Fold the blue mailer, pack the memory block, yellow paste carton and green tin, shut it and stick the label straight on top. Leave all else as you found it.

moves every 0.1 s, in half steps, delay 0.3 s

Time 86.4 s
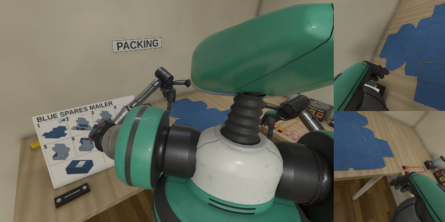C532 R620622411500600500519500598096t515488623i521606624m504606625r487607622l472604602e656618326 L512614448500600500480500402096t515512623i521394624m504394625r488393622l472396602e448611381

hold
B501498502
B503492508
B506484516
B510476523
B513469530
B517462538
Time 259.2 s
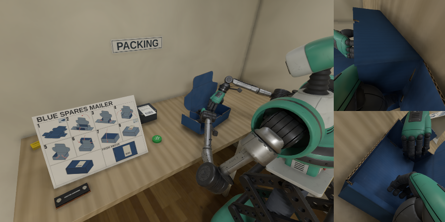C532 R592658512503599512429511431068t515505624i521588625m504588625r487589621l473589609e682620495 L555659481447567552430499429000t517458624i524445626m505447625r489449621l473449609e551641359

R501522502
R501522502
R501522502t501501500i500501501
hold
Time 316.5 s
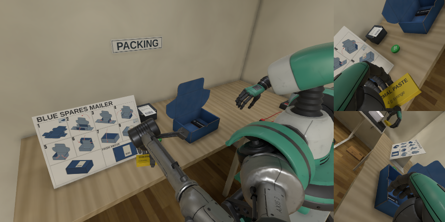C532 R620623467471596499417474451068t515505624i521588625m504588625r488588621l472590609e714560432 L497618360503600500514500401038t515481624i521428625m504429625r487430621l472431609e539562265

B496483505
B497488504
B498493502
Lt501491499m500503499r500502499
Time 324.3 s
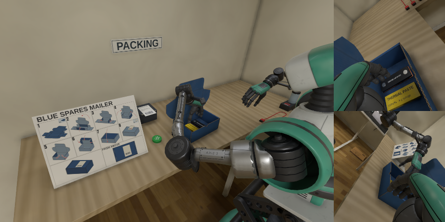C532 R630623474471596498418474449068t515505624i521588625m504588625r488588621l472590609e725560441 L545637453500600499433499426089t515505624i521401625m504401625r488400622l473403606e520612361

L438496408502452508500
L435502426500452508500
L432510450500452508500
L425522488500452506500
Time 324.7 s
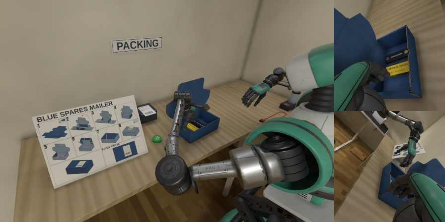C532 R630623473471596498418474449068t515505624i521588625m504588625r488588621l472590609e725560441 L533634433495600500462498408091t515506624i521401625m504400625r488400622l472401605e514609336

L418534519500452506500
L414544541500452508500
L412548554501452510500
L413550558503452510500e502524562
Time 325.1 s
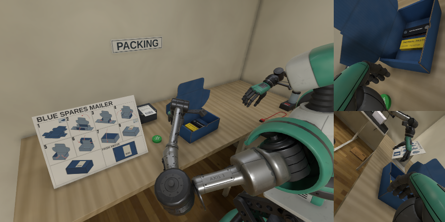C532 R630622473471596498418474449068t515505624i521588625m504588625r488588621l472590609e725560441 L517637425490599497497497400091t515506624i521401625m504400625r488400622l472401605e514606320

L418546554503456510500
L450528534502472508500
L484510515
hold
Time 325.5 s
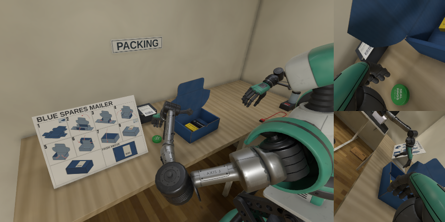C532 R630623474471596498418474449068t515505624i521588625m504588625r488588621l472590609e725560441 L498647435486599494532499405091t515506624i521401625m504400625r488400622l472401605e514611330

hold
hold
L500500500
L500500500
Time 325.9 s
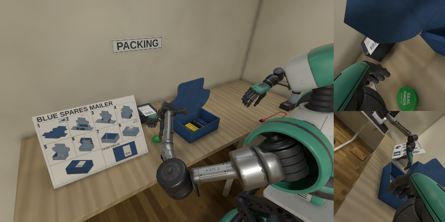C532 R630622473471596498418474449068t515505624i521588625m504588625r488588621l472590609e725560441 L494650438484598493540500408091t515506624i521401625m504400625r488400622l472401605e515613335

L500500500
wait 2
L504524499t500495500i500505500m500505500r500504500l500504502
L506546498
L505552496t500495500i500505500m500505500r500504500l500504502
L503540497t500499500i500501500m500501500r500504500
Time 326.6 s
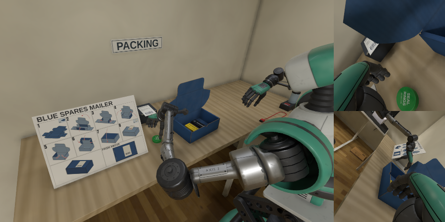C532 R630623473471596498418474449068t515505624i521588625m504588625r488588621l472590609e725560441 L494650438484598493540500408091t515506624i521401625m504400625r488400622l472401605e515613335

L502530499t500495500i500503500m500502500
L500520500t500498500i500501500r500501500
Lt500497500i500502500r500501500
L500502500t500501500i500499500
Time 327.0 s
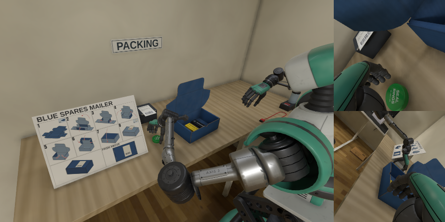C532 R629623474471596498418474449068t515505624i521588625m504588625r488588621l472590609e725560441 L495659438484598493540500408080t515501625i521406625m504406625r488404622l472405607e516616334

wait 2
L500498500t500496500i500505500m500505500r500504500l501504502
Li500505500
Lm500505500r500504500
Lt500496500i500505500m500505500r500504500l500505501
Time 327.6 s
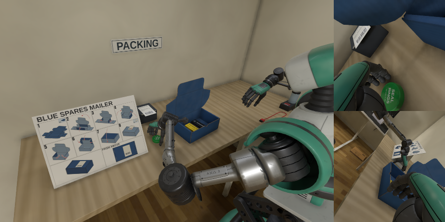C532 R630623473471596498418474449068t515505624i521588625m504588625r488588621l472590609e725560441 L495662438484598493540500408077t515499625i521407625m504407625r488407622l472405607e516617334

Lt500496500i500505500m500505500r500505500l500506501
Lt500496500i500505500m500505500l500506500
Lt500496500i500505500m500505500r500505500l500504500
Lt500496500i500505500m500505500r500505500l500504500
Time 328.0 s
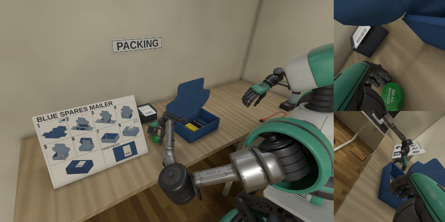C532 R630623474471596498418474449068t515505624i521588625m504588625r488588621l472590609e725560441 L495662438484598493540500408067t515495625i521412625m504413625r488411622l473410609e516617334

Lt500496500i500505500m500505500r500505500l500505500
Lt500496500i500505500m500505500r500505500
Lt500496500i500505500m500505500r500505500l500504500
Lt500496500i500505500m500505500r500505500l500504500
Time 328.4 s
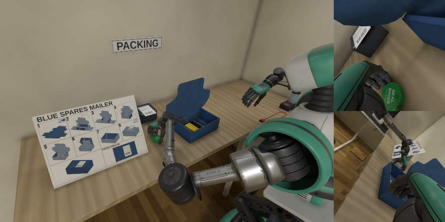C532 R630623474471596498418474449068t515505624i521588625m504588625r488588621l472590609e725560441 L495662438484598493540500408056t515490625i521418625m504419625r488417622l473417609e516617334

Lt499500500i501500500m500501500r500506500l500504500
Lt500495500i500502500
Lt500490499i500503499m500501499
L501482497t501487498i500505499m500503499
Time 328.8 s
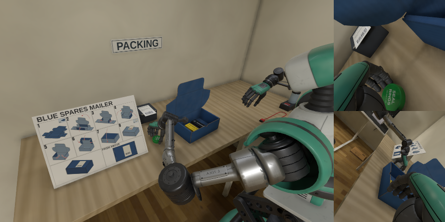C532 R630623474471596498418474449068t515505624i521588625m504588625r488588621l472590609e725560441 L495662438484598493540500408050t515488625i521423626m504424626r488423622l473423609e516617334

L504450492i500506499
L509422482t501489499i500508499m501506499r500502500l500502500
L519416465t500489499
L530418455e487464464
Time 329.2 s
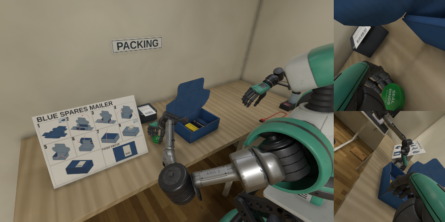C532 R630623474471596498418474449068t515505624i521588625m504588625r488588621l472590609e725560441 L495661438484598493540500408048t515486624i521422625m504423625r488428622l473425609e516616334

L540426454e489466466
L552440471e493478485
L565460499
L578480528
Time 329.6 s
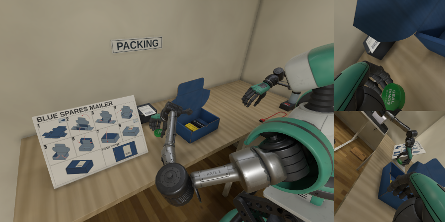C532 R630623474471596498418474449068t515505624i521588625m504588625r488588621l472590609e725560441 L499644432484598494540501408048t515486624i521423625m504423625r488430622l473427609e514610328

L587496553
L591504566
L593506570
L594506567
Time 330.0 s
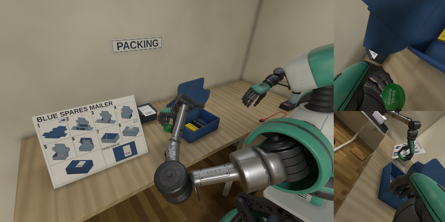C532 R630622473471596498418474449068t515505624i521588625m504588625r488588621l472590609e725560441 L512635431484598494540501408048t515486624i521423625m504423625r488430622l473427609e513609331

L594506567e531508595
L573504553e526500571
L535502525
L508500504
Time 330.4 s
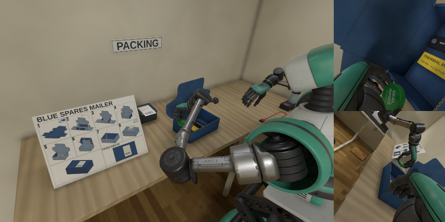C532 R629623474471596498418474449068t515505624i521588625m504588625r488588621l472590609e725560441 L532636445484598493540500408048t515486624i521423625m504423625r488430622l473427609e517614351

Lt501488499m500505499
hold
hold
L496526508
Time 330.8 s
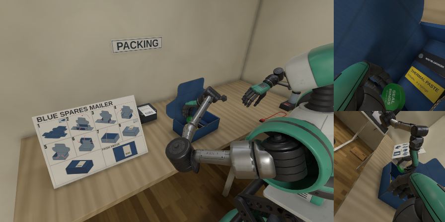C532 R630623474471596498418474449068t515505624i521588625m504588625r488588621l472590609e725560441 L542637452484598493540500408048t515486624i521423625m504423625r488430622l473427609e521614360

L491552511
L488566510
L490564509
L495560506
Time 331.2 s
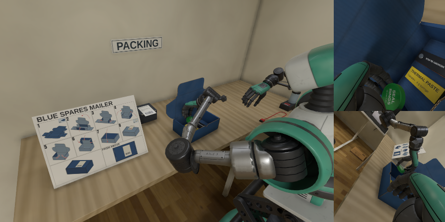C532 R630623474471596498418474449068t515505624i521588625m504588625r488588621l472590609e725560441 L541639453484598493540500408048t516486624i521423625m504423625r488430622l473427609e521614360

L497556503
L498544501
L500526500
L502512499
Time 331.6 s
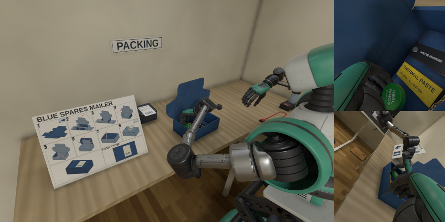C532 R629623474471596498418474449068t515505624i521588625m504588625r488588621l472590609e725560441 L539652455484598493540500408048t516486624i521423625m504423625r488430622l473427609e523619358

hold
hold
hold
hold
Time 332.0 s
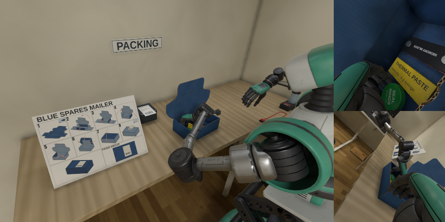C532 R630623474471596498418474449068t515505624i521588625m504588625r488588621l472590609e725560441 L539659455484598493540500408048t516486624i521423625m504423625r488430622l473427609e524622357

hold
L500504500
L500508500
L500510500
L499510498
L499510498
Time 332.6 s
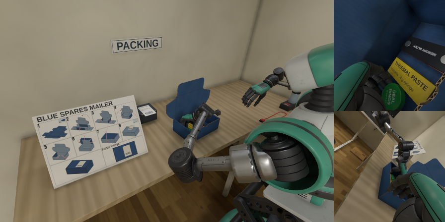C532 R630623474471596498418474449068t515505624i521588625m504588625r488588621l472590609e725560441 L539660455484598493540500408048t516486624i521423625m504423625r488430622l473427609e524622357

L500500500
hold
hold
hold
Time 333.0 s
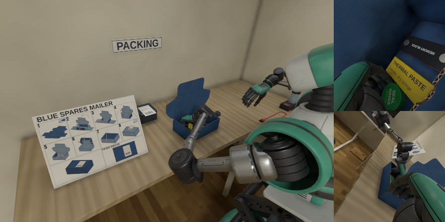C532 R630622473471596498418474449068t515505624i521588625m504588625r488588621l472590609e725560441 L539661455484598494540501408048t516486624i521423625m504423625r488430622l473427609e524623357

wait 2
Lt501489499i499506500
L499500498t501495500i500503500m500502500
Lt500501500i500499500m500499500
Lr500499500l500499500
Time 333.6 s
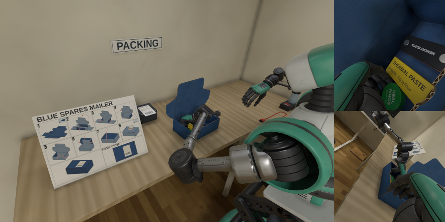C532 R630623473471596498418474449068t515505624i521588625m504588625r488588621l472590609e725560441 L539661455484598493540500408048t516486624i521423625m504423625r488430622l473427609e524623357

Lt500502500i500498500m500498500r500498500l500498500
Lt500502500i500498500m500498500r500496500l500496500
Lt500504500i500496500m500496500r500495500l500495500
Lt499505500i500492500m500493500r500488500l500488500
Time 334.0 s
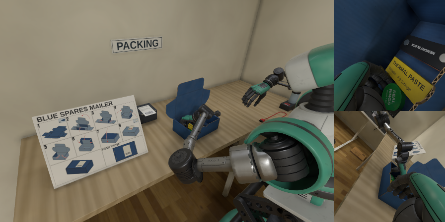C532 R630623473471596498418474449068t515505624i521588625m504588625r488588621l472590609e725560441 L539661455484598493540500408050t516488625i521422625m504422626r488430622l473427609e524623357

Lt499503500i500491500r500488500l500491500
Li500492500
Ll500497500
L500498500t500499500
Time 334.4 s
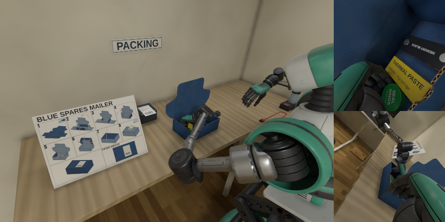C532 R630623473471596498418474449068t515505624i521588625m504588625r488588621l472590609e725560441 L539661455484598493540500408058t516491625i521419625m504418626r488423622l473421610e524623357

Ll500498500
Li500502500
L500496500i500503500
Li500503500
Li500502500
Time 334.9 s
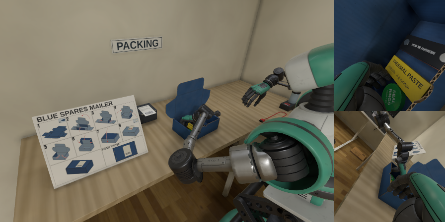C532 R630623474471596498418474449068t515505624i521588625m504588625r488588621l472590609e725560441 L539661455484598493540500408064t515492625i521411625m504415626r488414622l473412609e524623357

hold
hold
hold
Re509522501
Re513538502
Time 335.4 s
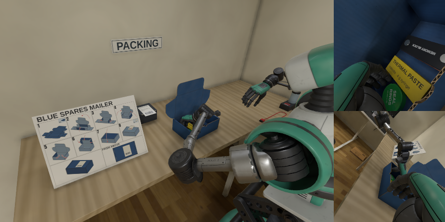C532 R630623474471596498418474449068t515505624i521588625m504588625r488588621l472590609e725560441 L539661455484598493540500408062t515492625i521414625m504415626r488414622l473412609e524623357

Re513542502
Re511538501
R500498500e509534501
Re507534502
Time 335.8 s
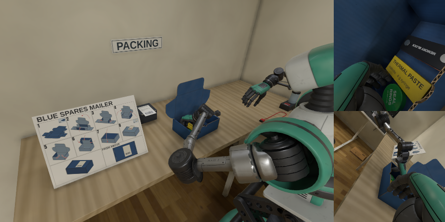C532 R630623473471596498418474449068t515505624i521588625m504588625r488588621l472590609e727564442 L539661455484598493540500408062t515492625i521414625m504415626r488414622l473412609e524622357

Re508532500 L500498500
Re504528501
Re504526501
R500500500e503522501
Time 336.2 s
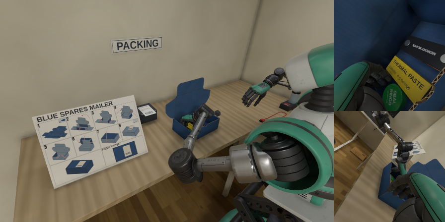C532 R629622473471596498418474448068t515505624i521588625m504588625r488588621l472590609e729572442 L539661455484598493540500408062t515492625i521414625m504415626r488414622l473412609e524622357

R500498500500502500500t500502500i500499500m500498500r500498500l500499500e504522499 L500496500t500499500i500502500m500502500r500501500l500501500
R482486501499520503500t500507500i500493500m500493500r500493500l500493500e505516494 L501464497t500496500i500505500m500505500r500505500l500504500
R457468503497540503500t500512500i500488500m500488500r500488500l500488500 L503418495i500505500l500504500
R444458503495552504500t500512500i500488500m500488500r500488500l500488500 L505402490500506500500t500496500i500505500m500505500r500505500l500504500
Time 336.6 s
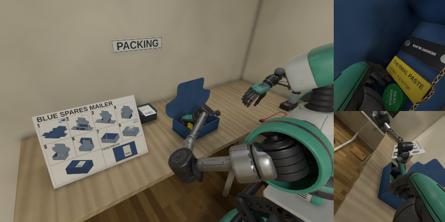C532 R630623474471596499418475449068t515505624i521588625m504588625r488588621l472590609e730578442 L539661455484598493540500408062t515492625i521414625m504415626r488414622l473412609e524622357

R440456504495554504500t500511500i500490500m500490500r500493500l500495500 L507412487501512502500t500496500i500505500m500505500r500505500l500504500
R439456504495556506500t500503500m500495500r500495500l500495500 L502436487499520504500t500496500l500504500
R439456504495556506500t500502500m500497500r500497500 L496460489500530506500t500496500i500503500l500503500
R438456502495554506500m500499500 L492482488502540508500t500498500
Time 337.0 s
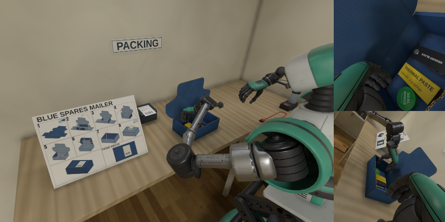C532 R621616474470595505407472475044t515517624i521576626m504576625r488576622l472578609e730579441 L540645454483598494537501407053t515488625i521420625m504420626r488420622l473417610e522618358

R438456502495554506500t501509498i500495499m500497499 L488494489503546510500t500494499i500504499m500503499
R438456502495556506500t500502500i500499500m500499500 L486502490503550510500t499500500i499500500m500501500e480486454
R439456506495556506500t501509498i500495499m500497499 L487504491503550510500t500499500i500499500
R438454509495556506500t500498501i500502501m500501501e394542589 L485504492503550510500t500501500m500499500
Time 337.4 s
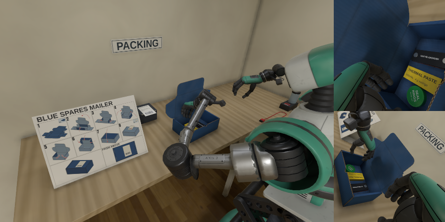C532 R608607476472595513406470515037t515520624i521572625m504572625r488573622l472574609e727579446 L539637451477597500513503401045t515484625i521424625m504423626r488423622l473421610e519614354

R436454509495554506500i500502500 L485504492503550510500
R427458508497548503500 L484504490503550510500
R418464506496538501500 L486506490501550510500
R407466510498526501500 L484504490501550510500
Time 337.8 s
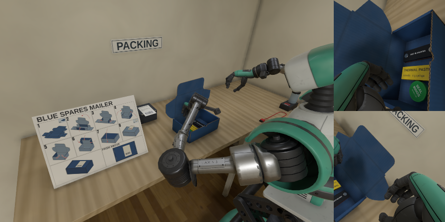C532 R595598477475595520421468552029t515525624i521569625m504570625r488572622l472574609e711587463 L536638450472595512476505403043t515482624i521424625m504424625r488423622l473421610e515612345

R397470511500514500500 L484502490503552510500
R388472511500508500500e375480509 L484502490504552511500
R385472513 L484504490504550511500
R385472514 L490502495502534506500
